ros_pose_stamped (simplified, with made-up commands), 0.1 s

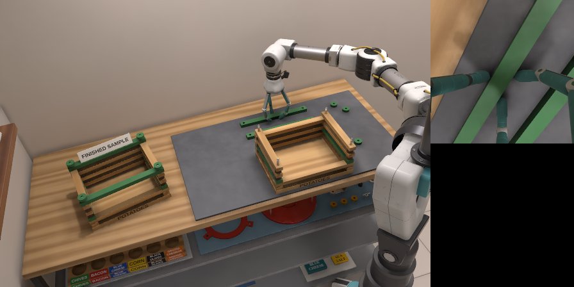R 688 -327 24, 0 0 -100, -84 55 0, 39, tips 0 -26 199, 22 13 200, -22 13 199. Base. Camera -151 800 1144, 55 -50 -66, -74 -67 -11
pose: {position: {x: 0.6883, y: -0.3272, z: 0.0243}, orientation: {x: 0.476, y: -0.880, z: -0.002, w: 0.000}}
gripper: {position: 0.0390}
thumb: {thumb_x: 0.0000, thumb_y: -0.0263, thumb_z: 0.1993}
index: {index_x: 0.0224, index_y: 0.0131, index_z: 0.1996}
middle: {middle_x: -0.0222, middle_y: 0.0126, middle_z: 0.1994}
base: {forward: 0.0000, left: 0.0000, turn_left: 0.000}

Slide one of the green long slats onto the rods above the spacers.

pose: {position: {x: 0.6884, y: -0.3267, z: 0.0221}, orientation: {x: 0.476, y: -0.880, z: -0.002, w: -0.001}}
gripper: {position: 0.0393}
thumb: {thumb_x: 0.0000, thumb_y: -0.0266, thumb_z: 0.1993}
index: {index_x: 0.0220, index_y: 0.0132, index_z: 0.1995}
middle: {middle_x: -0.0226, middle_y: 0.0127, middle_z: 0.1995}
base: {forward: 0.0000, left: -0.0001, turn_left: 0.000}
